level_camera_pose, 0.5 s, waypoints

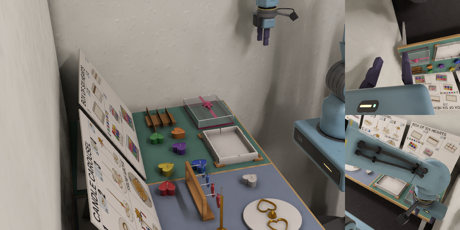R 300 510 1514, 0 100 0, 21 0 -98, 45. Camera 745, -2 46 89, 100 4 0
R575627628500600500521500402045

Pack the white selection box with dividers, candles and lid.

R535642616500600500464500407013
